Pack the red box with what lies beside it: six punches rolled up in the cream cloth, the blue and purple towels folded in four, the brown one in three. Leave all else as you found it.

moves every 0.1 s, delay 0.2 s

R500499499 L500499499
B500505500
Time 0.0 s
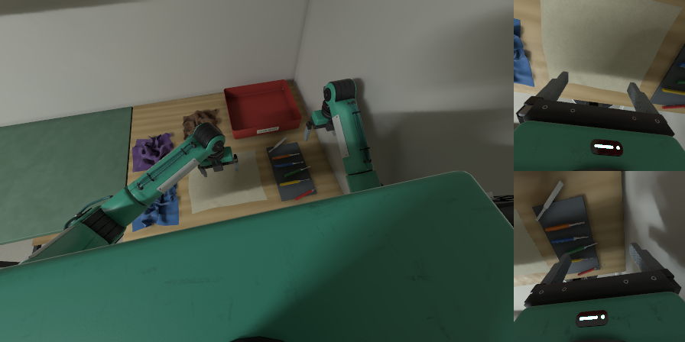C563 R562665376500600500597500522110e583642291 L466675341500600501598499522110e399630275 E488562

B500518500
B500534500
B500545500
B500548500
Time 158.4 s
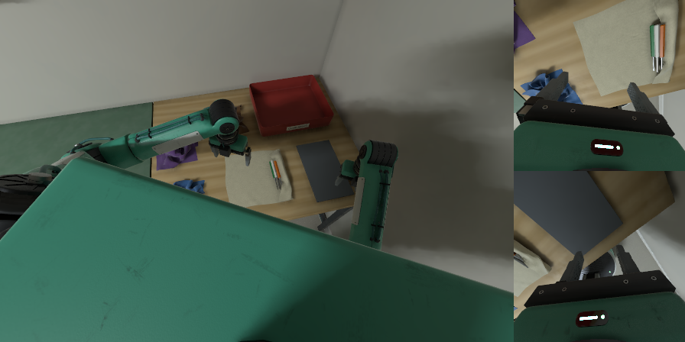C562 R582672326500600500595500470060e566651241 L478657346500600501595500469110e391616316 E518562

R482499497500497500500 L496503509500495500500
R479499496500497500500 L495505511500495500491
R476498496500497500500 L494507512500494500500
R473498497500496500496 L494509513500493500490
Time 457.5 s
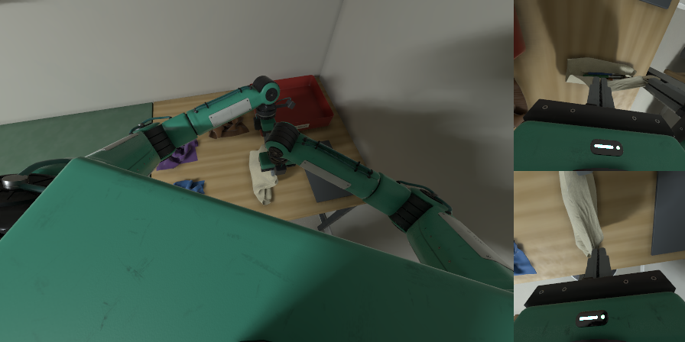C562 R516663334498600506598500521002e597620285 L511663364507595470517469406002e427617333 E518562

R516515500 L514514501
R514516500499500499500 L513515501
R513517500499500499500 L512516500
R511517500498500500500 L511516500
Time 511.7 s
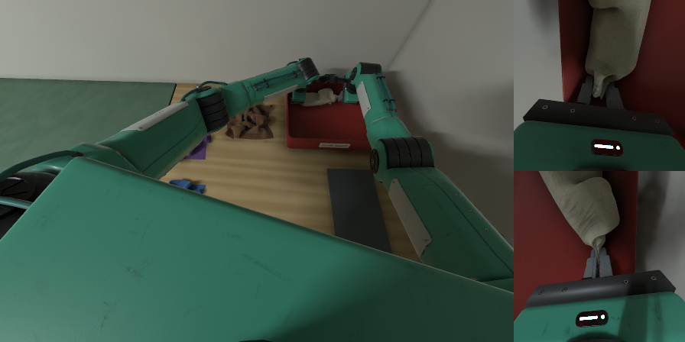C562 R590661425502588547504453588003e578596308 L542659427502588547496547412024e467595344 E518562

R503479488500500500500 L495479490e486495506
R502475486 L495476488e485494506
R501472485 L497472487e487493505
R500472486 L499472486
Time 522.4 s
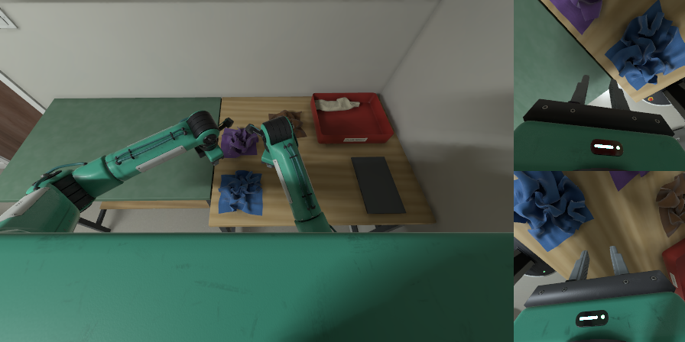C560 R513663353501598519539482590039e547648268 L458661355492598517559518421039e384613298 E500560

R491518467496508501500e506505480 L494513471497496498500
R492519469495508501500e500504478 L494514473497496498500
R491520470496508501500 L495514473497496498500
R491520473496507501500 L495514475497496498500
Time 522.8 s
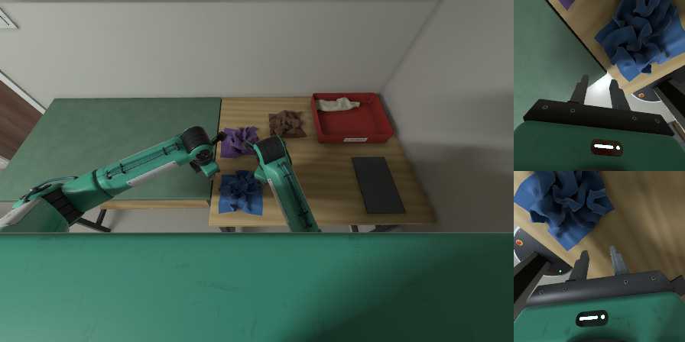C560 R509671339502599513550488586039e547651257 L455668343494599511564512424039e379615290 E500560

R492521475496507501500 L495514476497496498500
R493522478497507502500e502502484 L496514478497496499500
R494522480497507501500e509503490 L498514480497496499500
R496522484497506501500e506502492 L498514481497496499500
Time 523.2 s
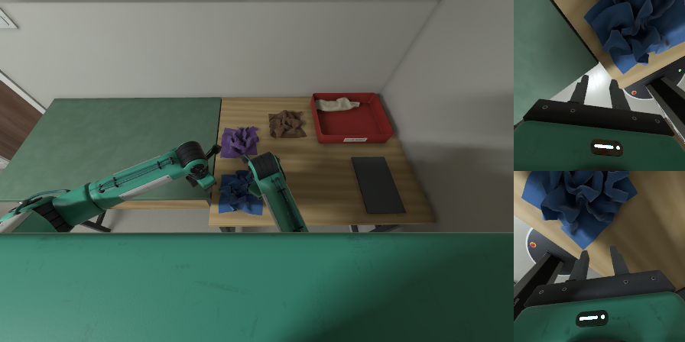C560 R506679330502600508558493581039e545652246 L453673334496600507569508428039e375617283 E500560

R496521487497505501503 L497513483498497498503
R496520489498505501500 L497512484498498498500
R496518491498505501500 L498511486498498499500
R498517494498504501500 L500510488498498499500
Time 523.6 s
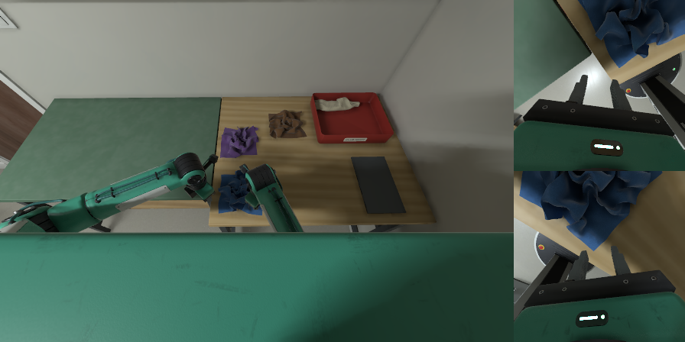C560 R502689322501600503566497575042e546652242 L451680326499600503573503432042e372618277 E500560

R500514497498503501500 L500509490499498500500
R500508499 L500505494
R500502499
hold
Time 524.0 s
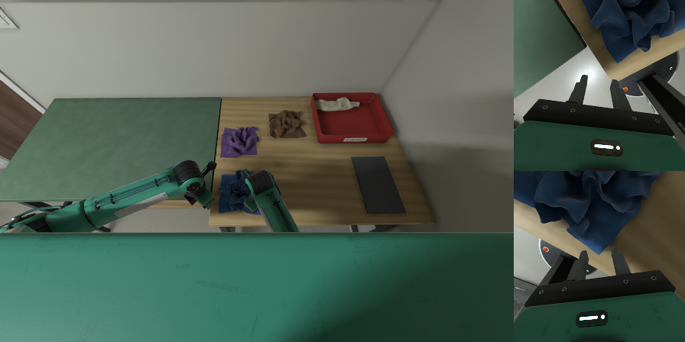C560 R502696320500600500570500572042e545652239 L451685321500600500575500434042e371619274 E500560

L501499499
hold
hold
R501500499
R501500500 L502500500
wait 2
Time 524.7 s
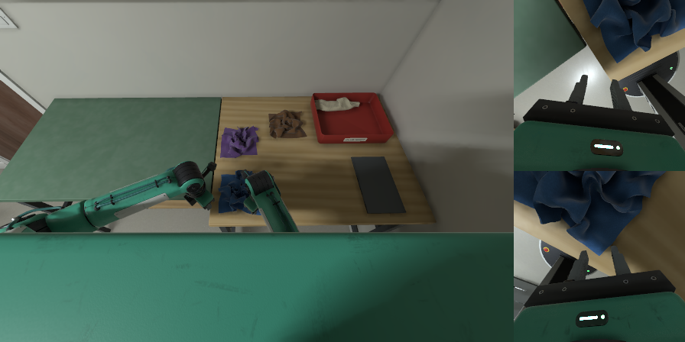C560 R502697320500600500570500572042e545652239 L451685321500600500575501434042e371620273 E500560

hold
R501503499
R500507499
R500511498
R499512498
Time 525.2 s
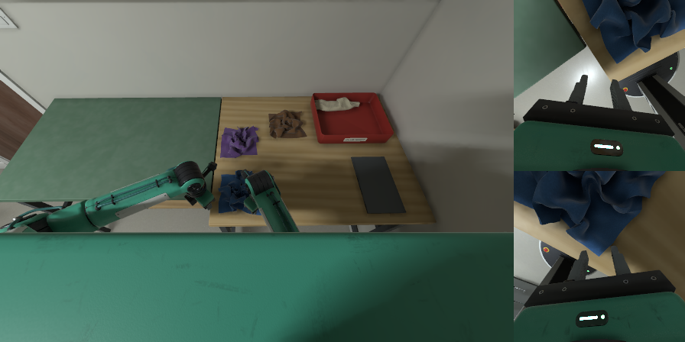C560 R502697321500600500570500572042e545652239 L451685321500600500575501434042e372620274 E500560

R499511498
R500508499
R500505499
hold
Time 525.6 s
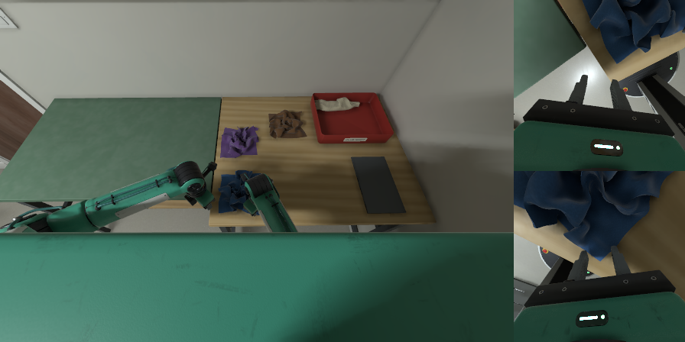C560 R501702320500600500570500572042e545652239 L451685321500600500575501434042e372620274 E500560

hold
R501499499501500500497
hold
R501499499500500500500
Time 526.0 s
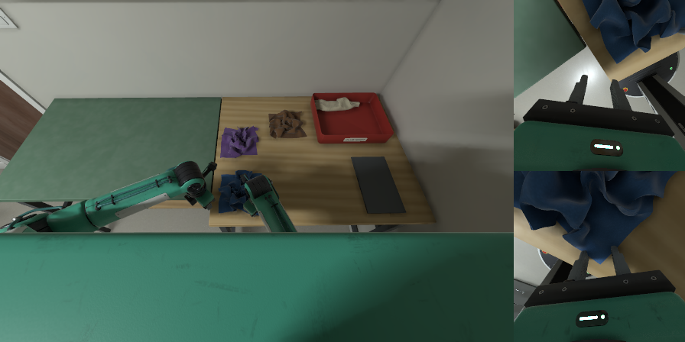C560 R501704320500600500570500572042e545652239 L451685321500600500575501434042e372620274 E500560

hold
R501500500
R501502499
R501502499500500500503
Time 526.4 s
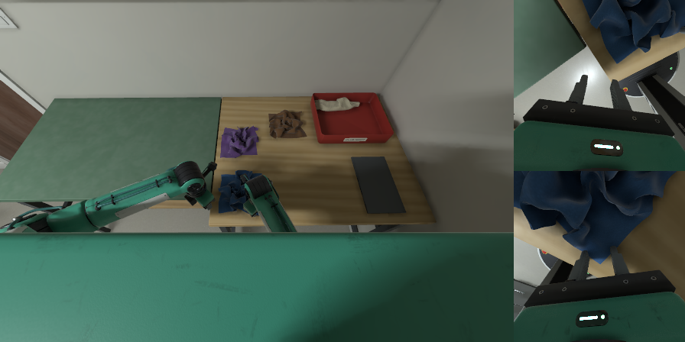C560 R501703320500600500570500572039e546652239 L451685321500600500575501434042e372620274 E500560

R501502499
R501503499
R501503499500500500492
R501502499
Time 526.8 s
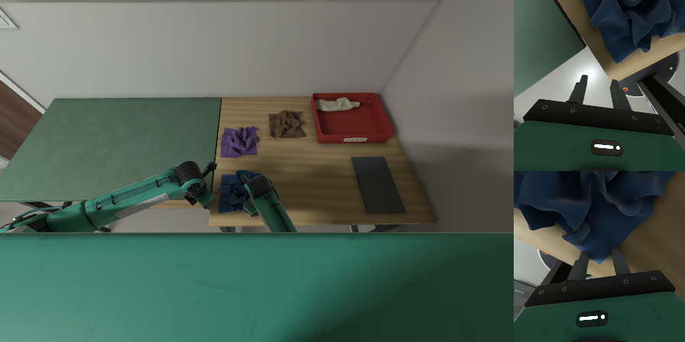C560 R501704320500600500570500572042e545652239 L451685321500600500575501434042e372620274 E500560

hold
hold
R501502499500500500493
hold
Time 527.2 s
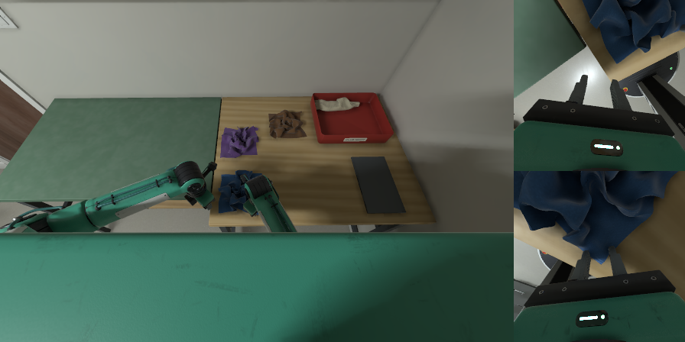C560 R501704320500600500570500572034e546652239 L451685321500600500575501434042e372620274 E500560

R501502499500500500493
hold
R501502499500500500492
hold
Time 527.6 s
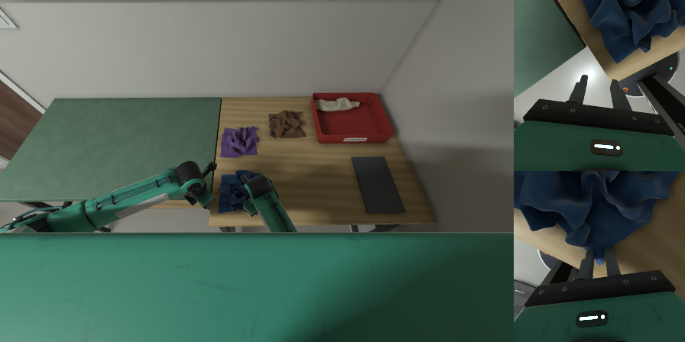C560 R501704320500600500570500572021e545652239 L451685321500600500575501434042e372620274 E500560

R502502499500500500495
hold
R501502498500500500495
hold
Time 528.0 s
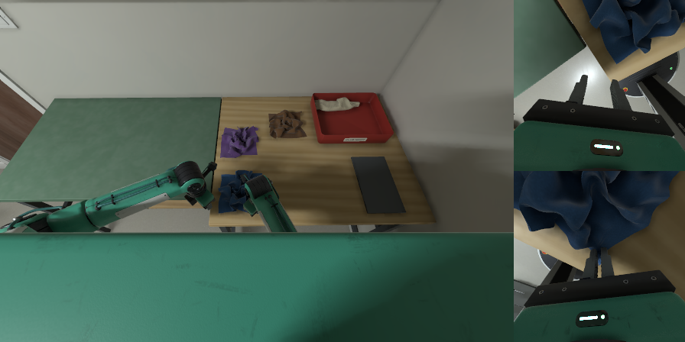C560 R501704320500600500570500572007e546652239 L451685321500600500575501434042e372620274 E500560

hold
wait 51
R501497499
R501494498500500500520
R501490499500500500500
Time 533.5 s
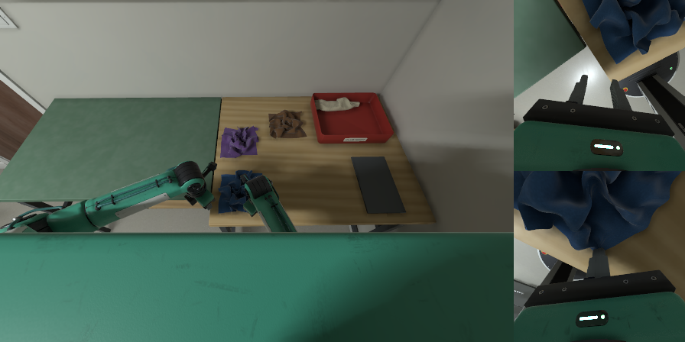C560 R501704320500600501570500572000e546652239 L451685321500600500575501434042e372620274 E500560

R501488499500500500536
R501487499
R500488499
R500492499
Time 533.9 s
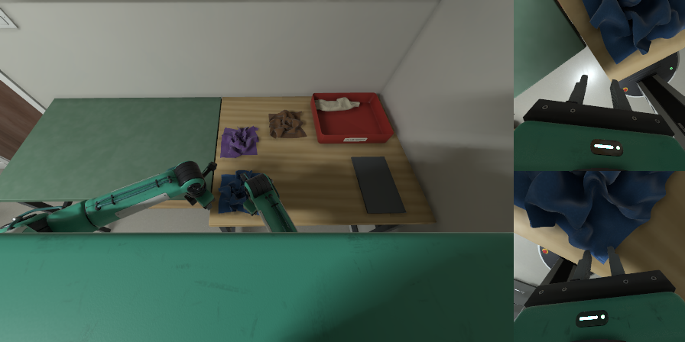C560 R501700320500600500570500572041e545652239 L451685321500600500575501434042e372620274 E500560

hold
hold
hold
R501500499500503500500e501500502
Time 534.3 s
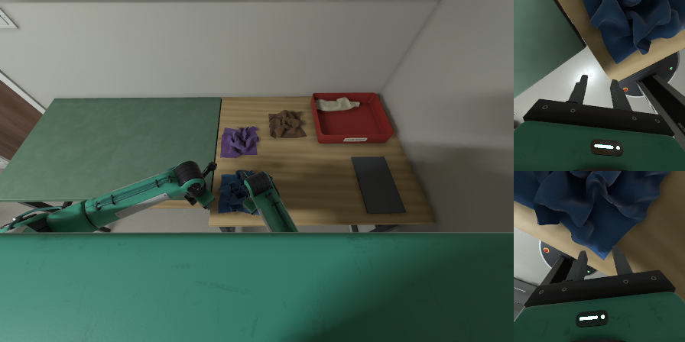C560 R501697320500600500570500572046e545652239 L451685321500600500575501434042e372620274 E500560

R501501499500507500500e501500502
R501501499500510500500
R500501499500511500500e501500502
R500501498500512500500e505501504
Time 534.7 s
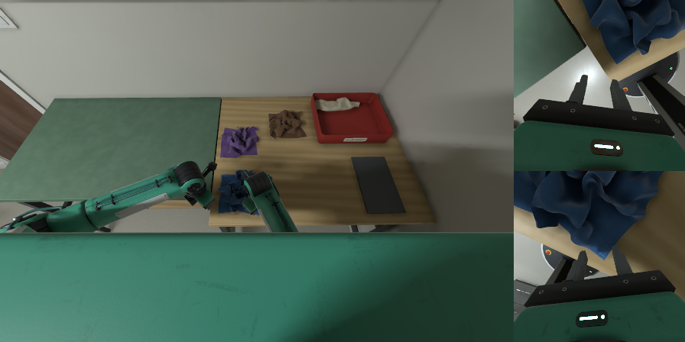C560 R501698320500600500574500567046e545652239 L451685321500600500575501434042e372620274 E500560

R501502499500514500500
R501502499500515500500e494499498
R500502498500516500497e497500499
R500502498500517500500e503501502
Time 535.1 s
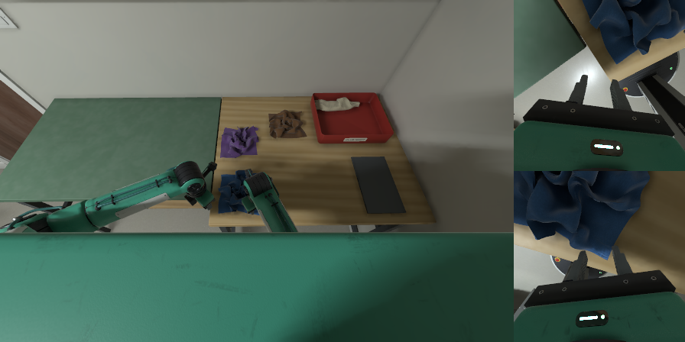C560 R501698320500600500586500551046e545652239 L451685321500600500575501434042e371620274 E500560

R500502499500517500500e505501503
R500502499500516500500
R501502499500516500500e498499499
R500502498500516500500
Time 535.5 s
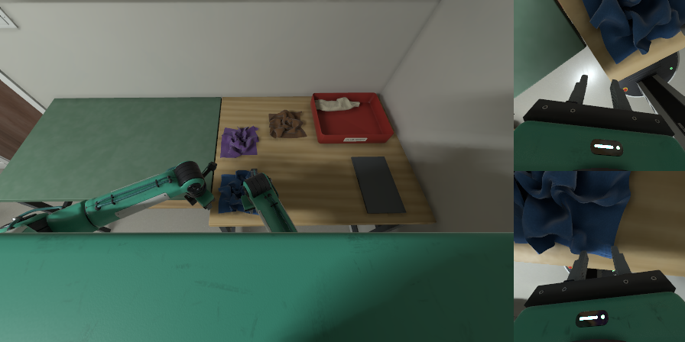C560 R500699320500600500596500529043e546652239 L451685321500600500575501434042e371620274 E500560

R500501499500515500500e502500501
R500501499500513501500e506501504
R501501499501512500500 L501499499
R501501499501510500500
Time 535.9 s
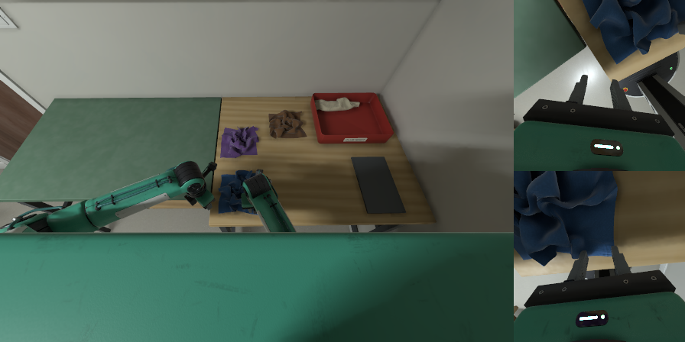C560 R500701319500600499600500509043e545652239 L451685321500600500575501434042e372620274 E500560

R500501498500508500500
hold
hold
hold
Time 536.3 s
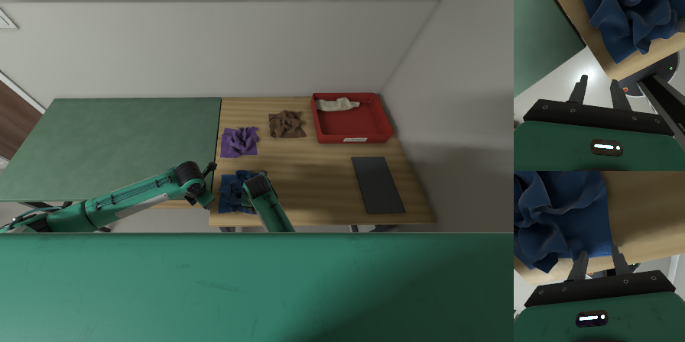C560 R500701319500600500600500493043e544652238 L451685321500600500575501434042e372620274 E500560

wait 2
R501501499
R501503500
R501505500
R501505499
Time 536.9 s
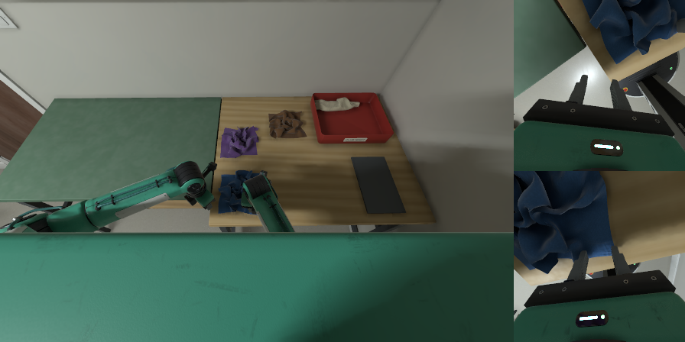C560 R500702319500600500600500493043e544652238 L451685321500600500575501434042e372620274 E500560

hold
hold
hold
hold
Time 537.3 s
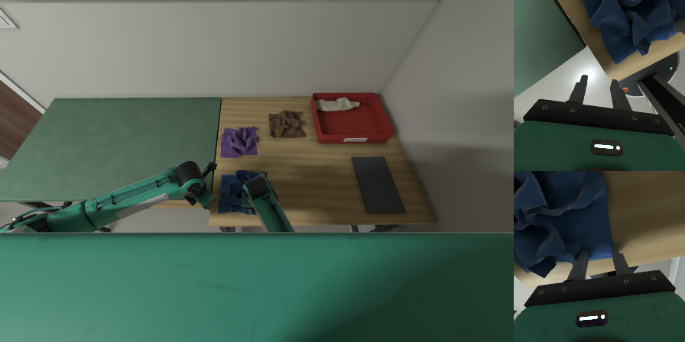C560 R500704319500600500600500493043e544652238 L451685321500600500575501434042e372620274 E500560

R501500500
R501501500
R501502499
R501502499
R501502499500500500497
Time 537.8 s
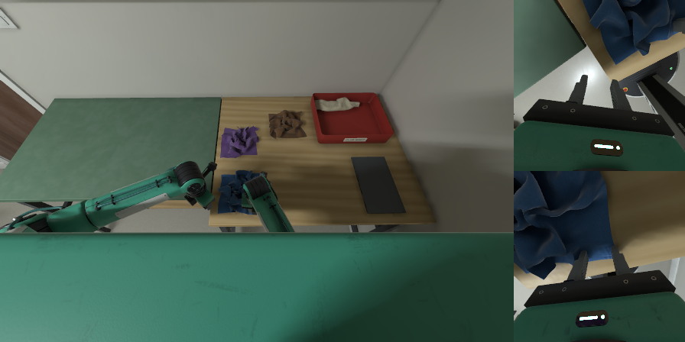C560 R500704319500600500600500493043e544652238 L451685321500600500575501434042e372620274 E500560

R501503499
R501502499500500500490
hold
hold
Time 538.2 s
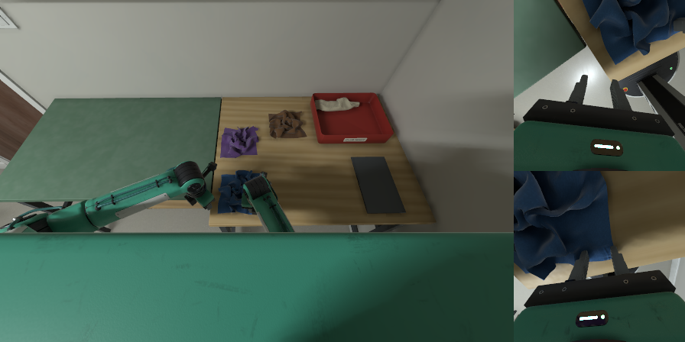C560 R500704320500600500600500493033e544652238 L451685321500600500575501434042e372620274 E500560

hold
R501502499500501500494
hold
R501502498500500500500
hold
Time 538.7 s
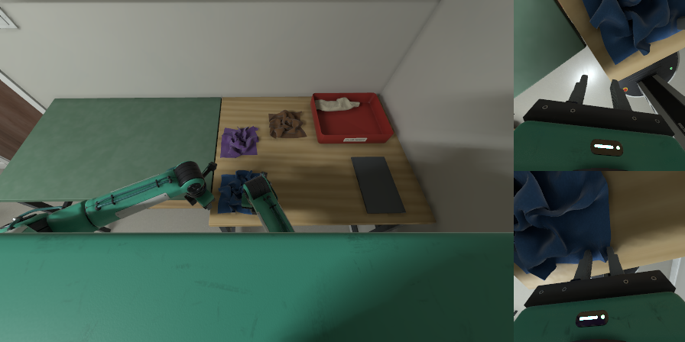C560 R500704320500600500600500492027e544652238 L451685321500600500575501434042e372620274 E500560

R501503499500500500493
hold
R501502498
hold
R501502499500500500493
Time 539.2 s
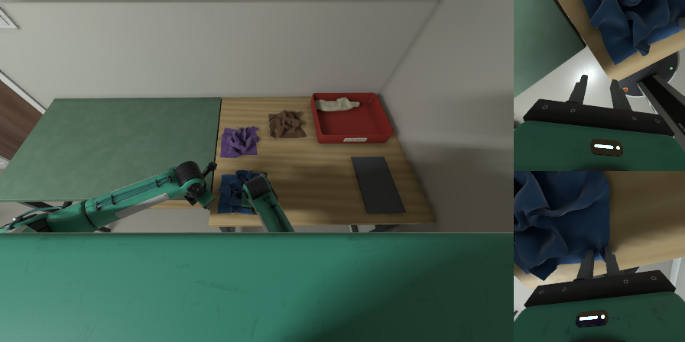C560 R500704320500600500600500492020e544652238 L451685321500600500575501434042e372620274 E500560

hold
hold
hold
R502502498500500500495
hold
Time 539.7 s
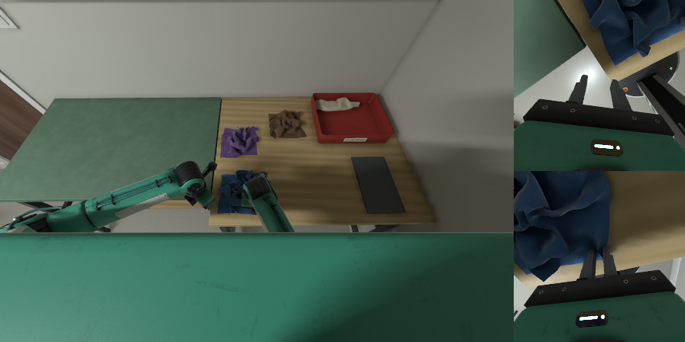C560 R500704320500600500600500492014e544652238 L451685321500600500575501434042e372620274 E500560

R501502498500500500497
hold
hold
hold
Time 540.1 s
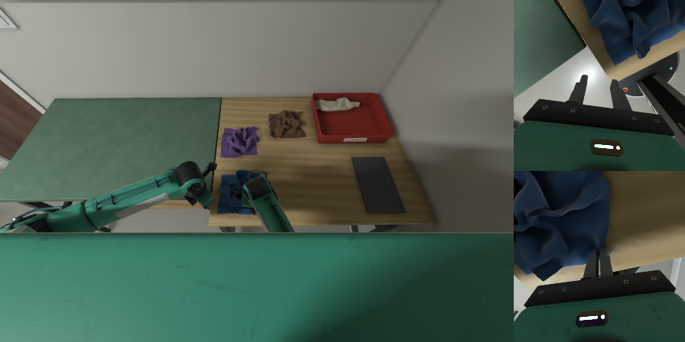C560 R500704320500600500600500492004e544652238 L451685321500600500575501434042e372620274 E500560

hold
R501502498499500500490
hold
hold
hold
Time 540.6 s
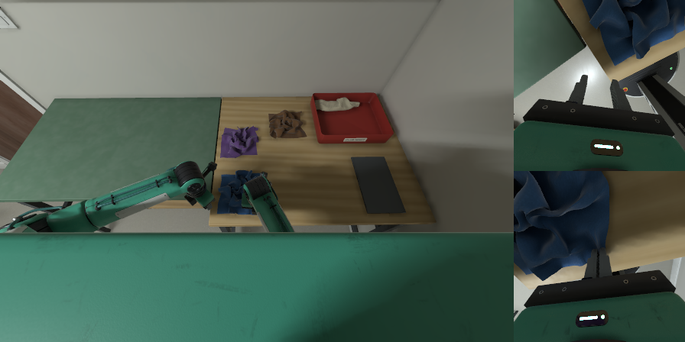C560 R500704320500600500600500492002e544652238 L451685321500600500575501434042e372620274 E500560

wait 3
R501501499500499500500 L504500499500496500500
R502500499500499501500 L508500499500493500500
R502498498500499503500 L512501499500490500500
R502497499500498504500 L514502499500488500500
R502496499500498504500 L515504499500486500500
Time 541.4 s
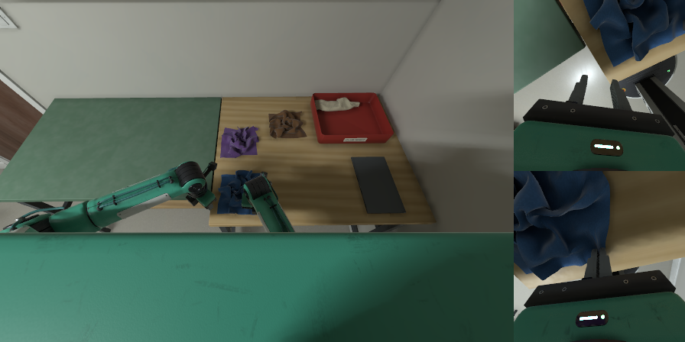C560 R500704320499600500600501493002e544652238 L452685321500600500578500438042e373621274 E500560

R503495499501498503500 L516506499500484500500
R504495499501498504500 L516508499500483500500
R504495500500498505500 L515509499501483500500
R505495500500498505500 L514511498501483500500
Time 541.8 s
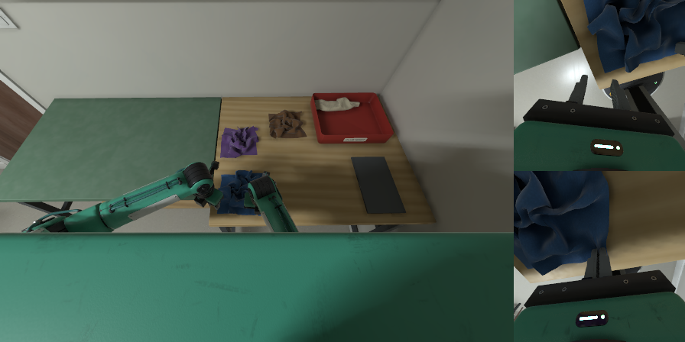C560 R501703319494600500600506495002e546652236 L457687321500600500588500452042e378626273 E500560

R506496500500498504500 L513512499500483500500
R506497500500498504500 L511513499500483500500
R505498500500498504500 L509514499500484501500
R505498500501498504500 L506514498500487500500
